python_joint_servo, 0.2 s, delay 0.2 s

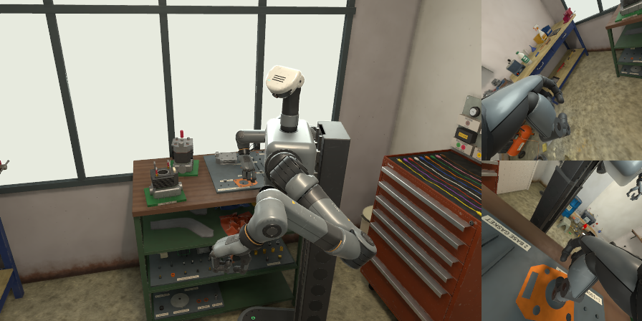R joints -46 52 29 122 97 -98 -110, 199 -441 42, 3 1 -100, -29 96 0, 19, tips 17 22 107, 26 70 109, 6 44 75, -13 40 67. L joints -48 37 77 138 98 -92 -19, 220 510 284, 0 0 -100, -98 19 0, 10, tips 18 -28 107, 26 -65 109, 6 -44 75, -13 -40 67. Torso joints 726. Camera 156 1247 957, 5 -90 -43, -100 -6 2
right.servo_j([-0.801, 0.907, 0.500, 2.121, 1.689, -1.711, -1.914])
right.gripper.move(0.019)
right.move_thumb(0.017, 0.022, 0.107)
right.move_index(0.026, 0.070, 0.109)
right.move_middle(0.006, 0.044, 0.075)
right.move_ring(-0.013, 0.040, 0.067)
left.servo_j([-0.831, 0.646, 1.353, 2.416, 1.718, -1.612, -0.340])
left.gripper.move(0.010)
left.move_thumb(0.018, -0.028, 0.107)
left.move_index(0.026, -0.065, 0.109)
left.move_middle(0.006, -0.044, 0.075)
left.move_ring(-0.013, -0.040, 0.067)
torso.move(0.726)

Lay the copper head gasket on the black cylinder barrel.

right.servo_j([-0.800, 0.903, 0.492, 2.114, 1.682, -1.706, -1.927])
right.move_thumb(0.016, 0.022, 0.107)
right.move_middle(0.006, 0.044, 0.074)
right.move_ring(-0.013, 0.041, 0.066)
left.move_thumb(0.018, -0.028, 0.108)
left.move_index(0.025, -0.065, 0.109)
left.move_middle(0.006, -0.044, 0.074)
